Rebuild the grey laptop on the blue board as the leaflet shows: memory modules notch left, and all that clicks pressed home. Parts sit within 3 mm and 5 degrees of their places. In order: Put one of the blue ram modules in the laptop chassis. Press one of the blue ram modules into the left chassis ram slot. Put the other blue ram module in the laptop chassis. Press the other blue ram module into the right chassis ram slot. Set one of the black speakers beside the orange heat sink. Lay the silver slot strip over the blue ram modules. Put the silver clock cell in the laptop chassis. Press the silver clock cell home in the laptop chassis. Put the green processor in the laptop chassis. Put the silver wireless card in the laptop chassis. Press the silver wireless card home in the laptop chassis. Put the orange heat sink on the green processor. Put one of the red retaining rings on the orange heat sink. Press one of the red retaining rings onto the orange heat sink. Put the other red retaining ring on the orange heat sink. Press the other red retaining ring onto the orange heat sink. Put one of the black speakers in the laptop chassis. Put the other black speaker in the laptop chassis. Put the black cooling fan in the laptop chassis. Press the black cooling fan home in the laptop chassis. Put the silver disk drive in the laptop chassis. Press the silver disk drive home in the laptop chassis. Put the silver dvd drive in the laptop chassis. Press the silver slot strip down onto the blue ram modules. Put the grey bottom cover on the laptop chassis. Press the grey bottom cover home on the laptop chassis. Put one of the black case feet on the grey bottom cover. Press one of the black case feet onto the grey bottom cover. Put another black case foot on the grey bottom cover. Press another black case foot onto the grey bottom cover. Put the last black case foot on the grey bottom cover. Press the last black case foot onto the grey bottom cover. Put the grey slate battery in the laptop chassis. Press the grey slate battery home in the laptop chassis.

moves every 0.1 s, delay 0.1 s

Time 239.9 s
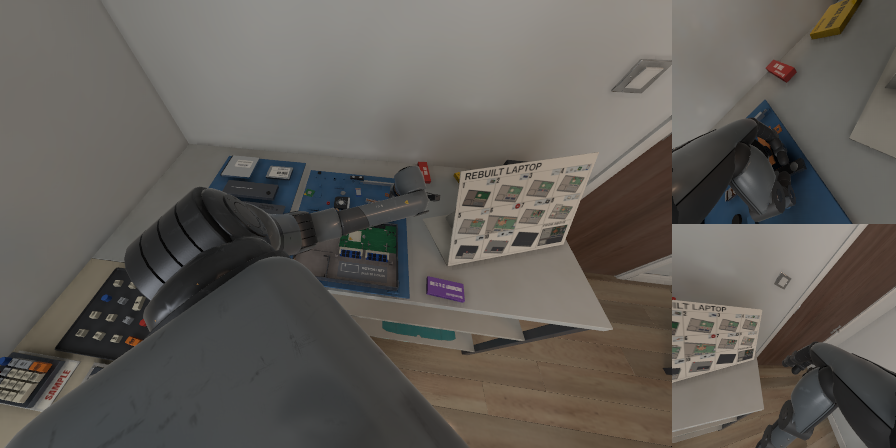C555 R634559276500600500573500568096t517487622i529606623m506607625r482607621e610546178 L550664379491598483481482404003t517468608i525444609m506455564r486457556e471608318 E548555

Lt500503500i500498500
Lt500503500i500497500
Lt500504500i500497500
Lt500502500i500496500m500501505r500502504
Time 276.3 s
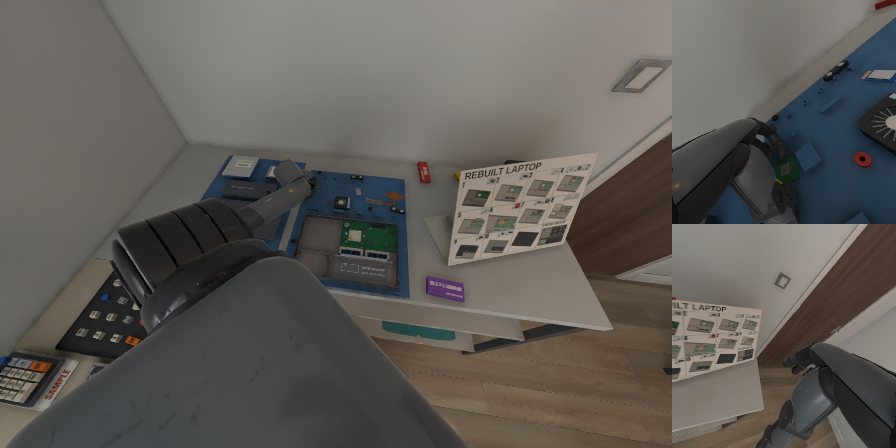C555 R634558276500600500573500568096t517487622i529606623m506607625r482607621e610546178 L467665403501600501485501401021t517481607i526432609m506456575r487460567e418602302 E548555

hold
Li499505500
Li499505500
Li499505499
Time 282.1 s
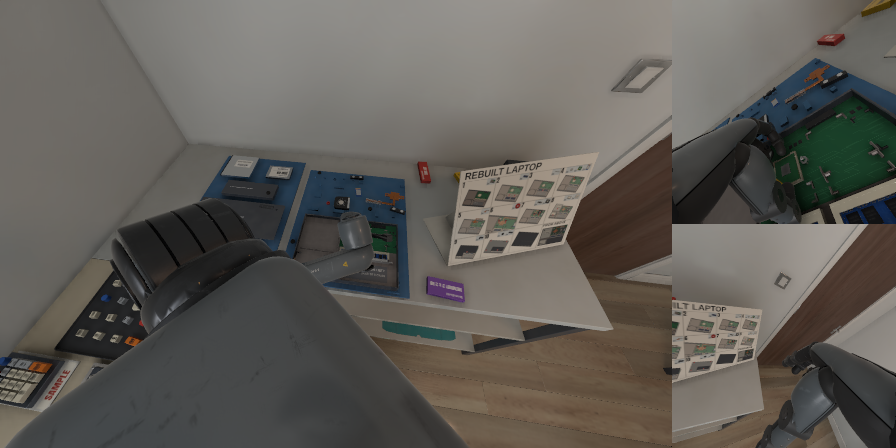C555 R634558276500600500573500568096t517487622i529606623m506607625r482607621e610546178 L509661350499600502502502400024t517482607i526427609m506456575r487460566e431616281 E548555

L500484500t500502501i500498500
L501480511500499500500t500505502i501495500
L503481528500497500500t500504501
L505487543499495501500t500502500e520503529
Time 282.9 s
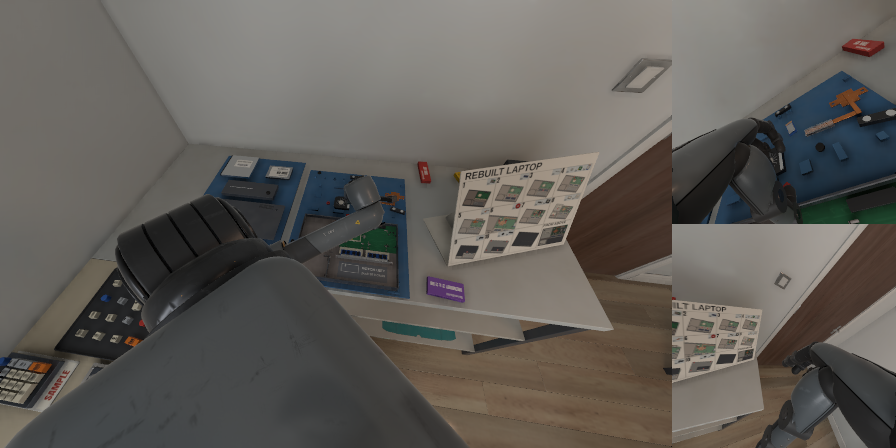C555 R634558276500600500573500568096t517487622i529606623m506607625r482607621e610546177 L512652376498600500511501401030t517485608i527422609m506456575r487460566e442617296 E548555

L506500555501494500500
L506505549501495500500
L505512538501496500500
L502517524
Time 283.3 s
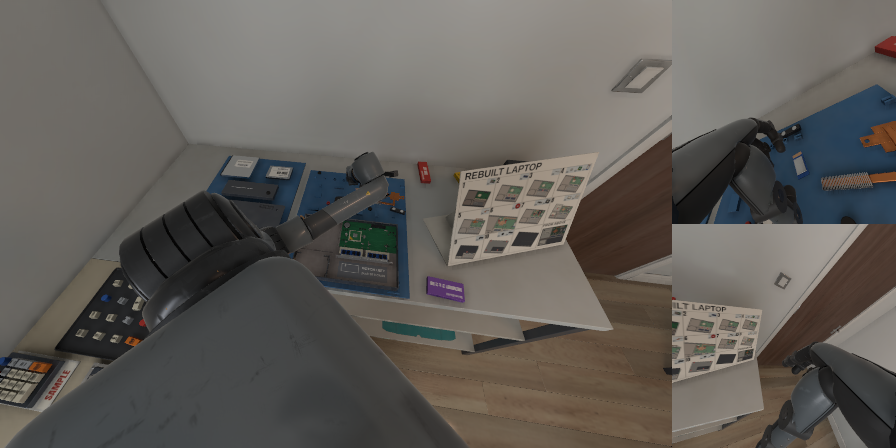C555 R634559276500600500573500568096t517487622i529606623m506607625r482607621e610546177 L515654399498600500520501402030t517485608i527422609m506456575r487460566e454614310 E548555

L501518509
L500513501
hold
L499501500501500500500
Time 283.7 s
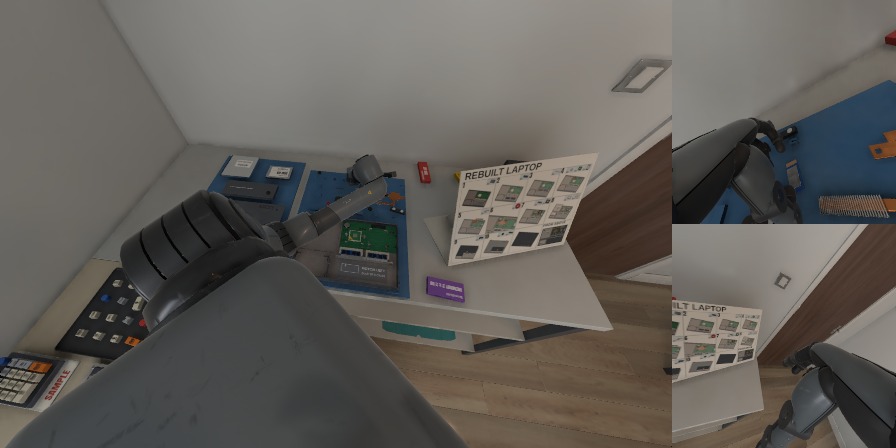C555 R634558276500600500573500568096t517487622i529606623m506607625r482607621e610546178 L515660403498600501521501402030t517485608i527422609m506456575r487460566e458612313 E548555

hold
hold
hold
L500501499
L500505499
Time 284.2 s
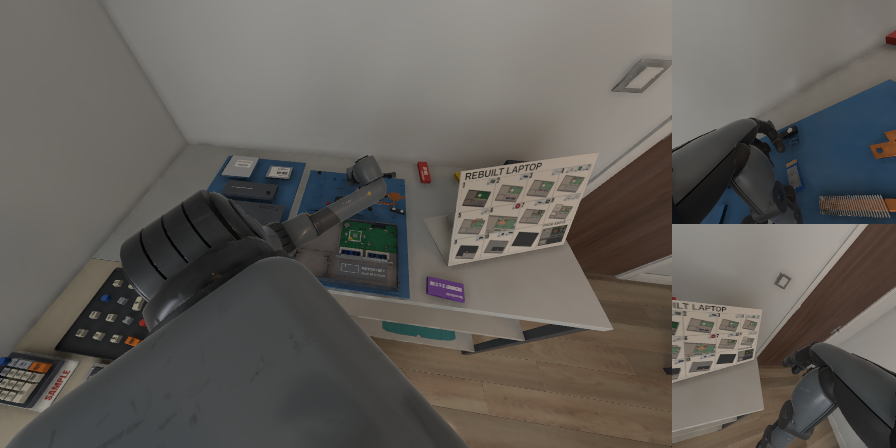C555 R634559276500600500573500568096t517487622i529606623m506607625r482607621e610546178 L515660403498600502521502402030t517485608i527422609m506456575r487460566e458613313 E548555

L499509500499499499500
L499510500
L500509500
L500509500
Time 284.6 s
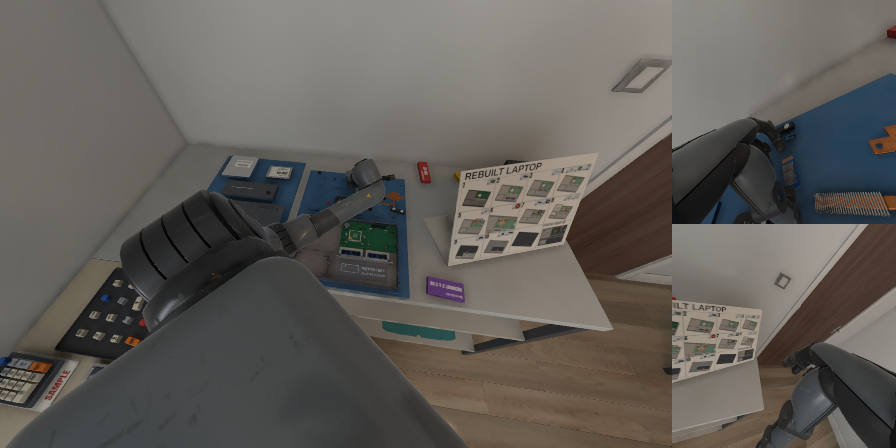C555 R634559276500600500573500568096t517487622i529606623m506607625r482607621e610546178 L515664403499600501522501402030t517485608i527422609m506456575r487460566e458613312 E548555

L500507500
L500505500
L500505500
hold
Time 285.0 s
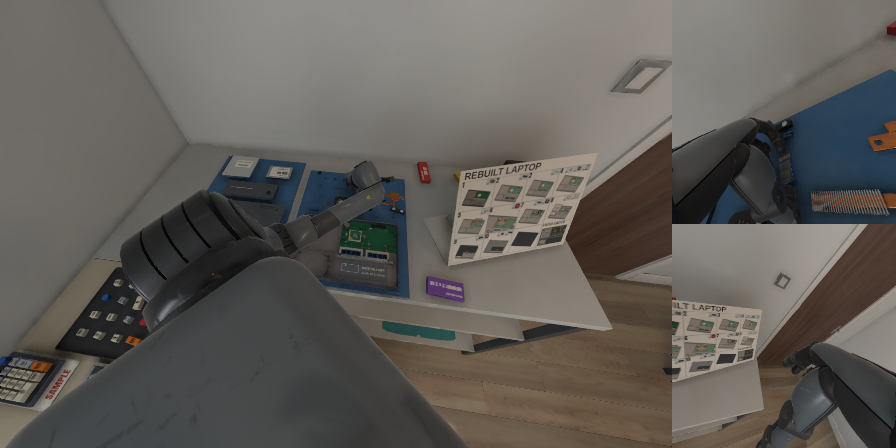C555 R634558276500600500573500568096t517487622i529606623m506607625r482607621e610546178 L515665403499600501522501402029t517485608i527422609m506456575r487460566e459613313 E548555

Lt501497500i500503500
Lt501495500i500505500
hold
Li500505500
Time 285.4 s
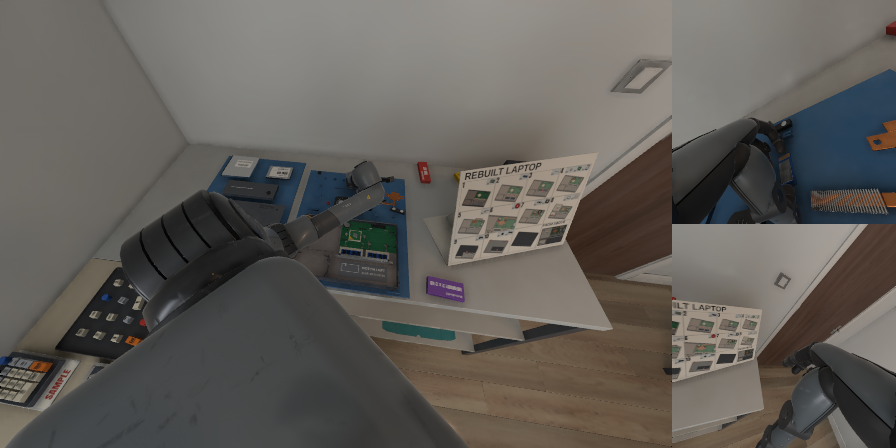C555 R634559276500600500573500568096t517487622i529606623m506607625r482607621e610546178 L515665403500600501522501402026t517483607i527425609m506456575r487460566e459613313 E548555

Lt500496500i499505500
hold
Lt500499500i500501500
Lt501498500i500503499m500500499
Lt501495499i500506498m500500497r500500497
Lt501493499i499508497
Lm500500497r500500497
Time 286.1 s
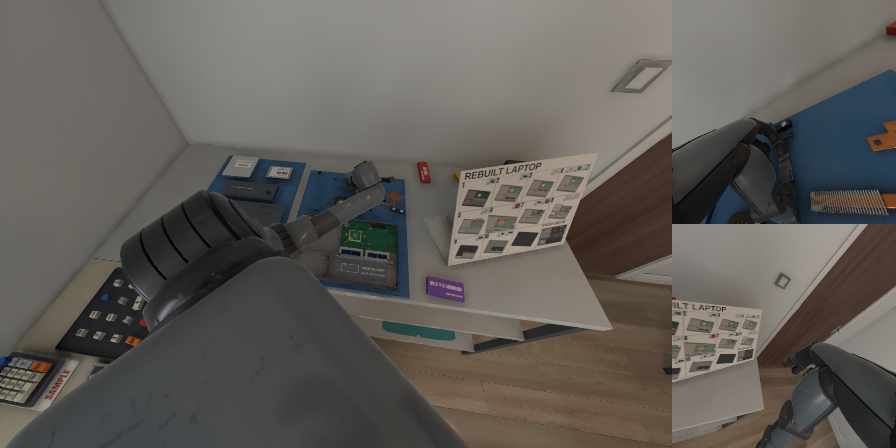C555 R634558276500600500573500568096t517487622i529606623m506607625r482607621e610546178 L515665403500600501522501402023t517482607i526428609m506456574r487460566e459613313 E548555

Lt501492499i499509497m500500497r500500497
Lm500500497r500500497
Lm500500497
Lm500500497r500500497
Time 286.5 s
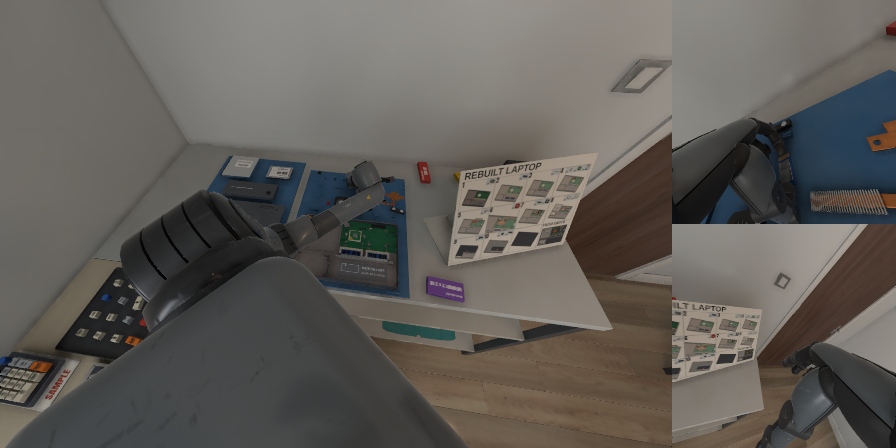C555 R634558276500600500573500568096t517487622i529606623m506607625r482607621e610546178 L515665403500600501522501402023t517481608i526428609m506456570r487460562e459613313 E548555

L499503500
L499496500m500500497r500499497
L500486499
L503476493500501500500e493499501
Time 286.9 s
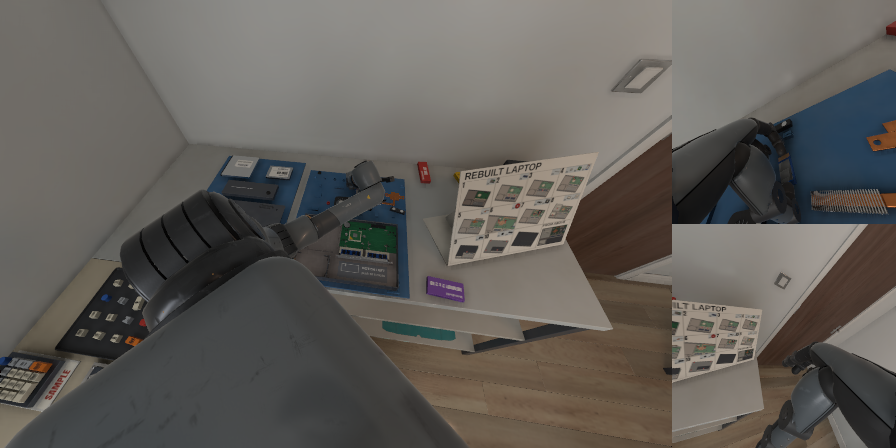C555 R634559276500600500573500568096t517487622i529606623m506607625r482607621e610546178 L515664403499600501522501402023t517481608i526428609m506456567r487459559e459613312 E548555

L506472484500502500500m500499498r500499499
L511481470500503500500
L517494457500504500500
L520500451500505500500
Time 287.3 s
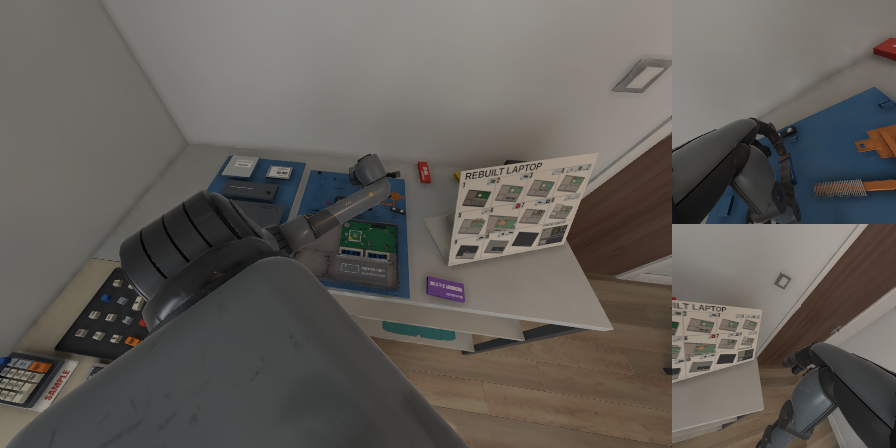C555 R634558276500600500573500568096t517487622i529606623m506607625r482607621e610546178 L518655396500600501519501402024t517482608i526428609m506455564r487458557e456614310 E548555

L521500451500505500500
L521500451499504500500e498507481
L520500451499504500500e499506483
L520500452500505500500e500506482
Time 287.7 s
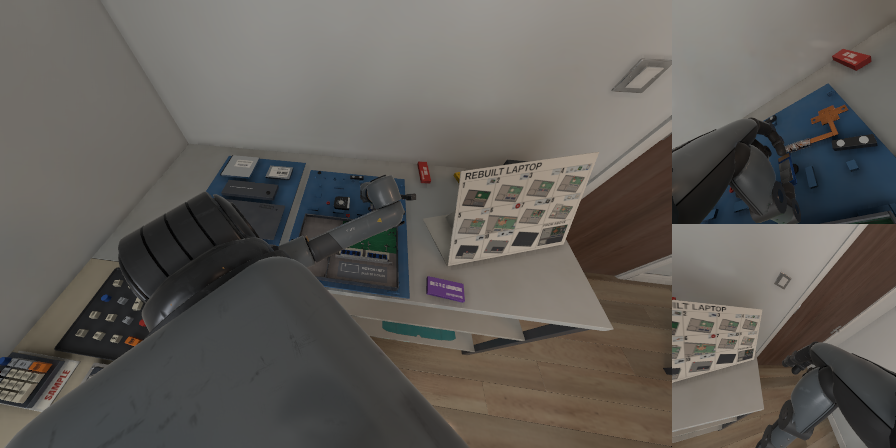C555 R634558276500600500573500568096t517487622i529606623m506607625r482607621e610546178 L527654374500600501512501401024t517482608i526428609m506455564r487458557e455618300 E548555

L520500452500505500500e502506482
L518501454499504500500e503505483
L517501459499504500500e504504486
L511506473
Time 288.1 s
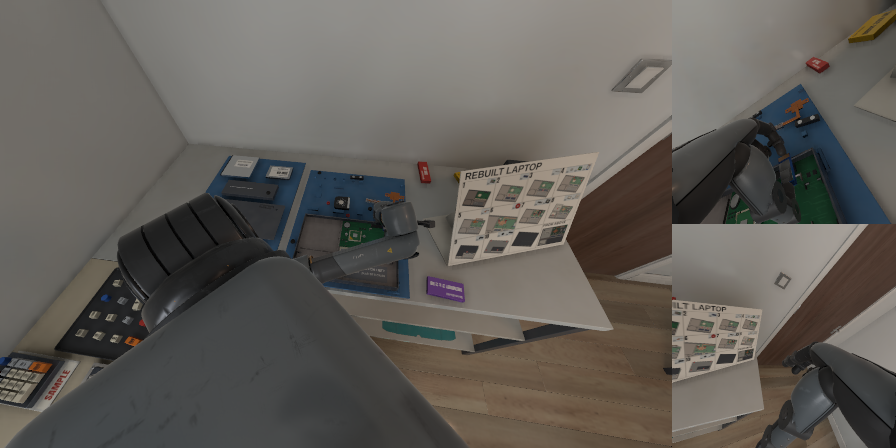C555 R634558276500600500573500568096t517487622i529606623m506607625r482607621e610546178 L536654353500600501505501400024t517482608i526428609m506455564r487458557e455621292 E548555

L506510487
L502508495
hold
hold
